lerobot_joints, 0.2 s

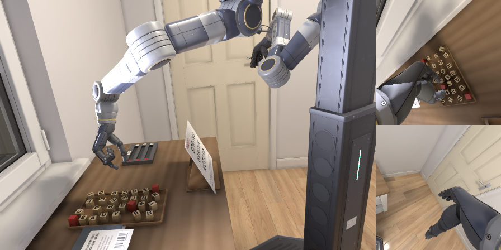R joints -65 51 71 128 -38 -98 -37, 422 -165 335, 0 0 -100, 100 0 0, 96, tips 15 -12 123, 21 106 124, 4 106 125, -13 107 122, -28 104 102. L joints 97 80 -114 73 72 -70 53, 249 594 149, -37 -40 -84, -19 -85 48, 13, tips 15 -27 124, 15 -66 126, 6 -44 74, -10 -40 66, -21 -39 60. Torso joints 686. Base. Camera -587 724 550, 85 -40 -34, -46 -88 -10
{"right_j1.pos": -65.5, "right_j2.pos": 50.5, "right_j3.pos": 71.4, "right_j4.pos": 127.5, "right_j5.pos": -37.9, "right_j6.pos": -97.6, "right_j7.pos": -36.8, "right_grip.pos": 100, "right_thumb_x.pos": 14.9, "right_thumb_y.pos": -12.0, "right_thumb_z.pos": 123.1, "right_index_x.pos": 21.1, "right_index_y.pos": 105.6, "right_index_z.pos": 124.2, "right_middle_x.pos": 3.9, "right_middle_y.pos": 106.3, "right_middle_z.pos": 125.3, "right_ring_x.pos": -12.6, "right_ring_y.pos": 106.7, "right_ring_z.pos": 121.6, "right_little_x.pos": -28.2, "right_little_y.pos": 104.3, "right_little_z.pos": 102.2, "left_j1.pos": 96.7, "left_j2.pos": 80.2, "left_j3.pos": -114.1, "left_j4.pos": 72.7, "left_j5.pos": 71.9, "left_j6.pos": -70.1, "left_j7.pos": 53.4, "left_grip.pos": 13, "left_thumb_x.pos": 14.9, "left_thumb_y.pos": -27.0, "left_thumb_z.pos": 124.1, "left_index_x.pos": 14.9, "left_index_y.pos": -66.4, "left_index_z.pos": 125.5, "left_middle_x.pos": 6.4, "left_middle_y.pos": -43.6, "left_middle_z.pos": 74.2, "left_ring_x.pos": -9.9, "left_ring_y.pos": -40.0, "left_ring_z.pos": 66.1, "left_little_x.pos": -21.4, "left_little_y.pos": -39.1, "left_little_z.pos": 59.7, "t1.pos": 685.8, "forward.pos": 0.0, "left.pos": 0.0, "turn_left.pos": 0.0}

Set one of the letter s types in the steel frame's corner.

{"right_j1.pos": -65.6, "right_j2.pos": 50.3, "right_j3.pos": 71.8, "right_j4.pos": 127.5, "right_j5.pos": -37.6, "right_j6.pos": -97.3, "right_j7.pos": -36.8, "right_grip.pos": 100, "right_thumb_x.pos": 14.9, "right_thumb_y.pos": -12.0, "right_thumb_z.pos": 123.1, "right_index_x.pos": 21.1, "right_index_y.pos": 105.6, "right_index_z.pos": 124.3, "right_middle_x.pos": 3.9, "right_middle_y.pos": 106.3, "right_middle_z.pos": 125.3, "right_ring_x.pos": -12.6, "right_ring_y.pos": 106.7, "right_ring_z.pos": 121.6, "right_little_x.pos": -28.2, "right_little_y.pos": 104.3, "right_little_z.pos": 102.2, "left_j1.pos": 100.3, "left_j2.pos": 77.4, "left_j3.pos": -111.0, "left_j4.pos": 67.4, "left_j5.pos": 79.3, "left_j6.pos": -64.7, "left_j7.pos": 26.4, "left_grip.pos": 13, "left_thumb_x.pos": 14.8, "left_thumb_y.pos": -26.9, "left_thumb_z.pos": 124.2, "left_index_x.pos": 14.6, "left_index_y.pos": -66.9, "left_index_z.pos": 125.6, "left_middle_x.pos": 6.3, "left_middle_y.pos": -43.5, "left_middle_z.pos": 74.2, "left_ring_x.pos": -9.9, "left_ring_y.pos": -39.8, "left_ring_z.pos": 66.3, "left_little_x.pos": -21.3, "left_little_y.pos": -39.1, "left_little_z.pos": 59.8, "t1.pos": 687.1, "forward.pos": 0.0, "left.pos": 0.0, "turn_left.pos": 0.0}
